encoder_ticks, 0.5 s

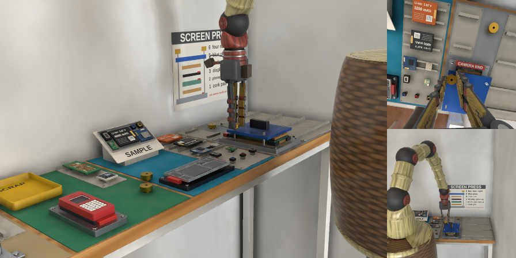R joints 20 33 42 78 -1 27 151, 573 -197 68, -1 0 -100, 16 -99 0, 26. Torso joints 418. Base. Camera -94 852 366, 60 -76 -25, -79 -61 -2
2274,2418,2521,2940,2042,2361,3769,26,418,0,0,2048

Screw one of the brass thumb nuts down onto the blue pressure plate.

2274,2419,2523,2939,2042,2354,3979,20,418,0,0,2048
